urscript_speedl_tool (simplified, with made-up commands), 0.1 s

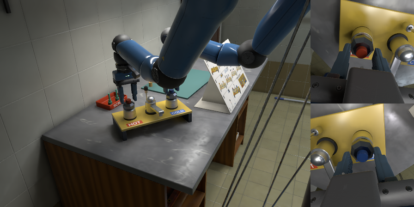R 46 456 1035, 0 100 0, 92 0 40, 44. L -134 456 956, 0 100 0, 92 0 40, 44. Base. Camera 601, -2 45 89, 100 5 0

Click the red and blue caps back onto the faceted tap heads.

right: speedl(in_tool([-0.004, 0.005, -0.043, 0.00, 0.00, 0.00]), a=5)
right: rq_move(137)
left: speedl(in_tool([0.002, -0.005, -0.044, 0.00, 0.00, 0.00]), a=5)
left: rq_move(137)
set_base([0.000, 0.000, 0.00])
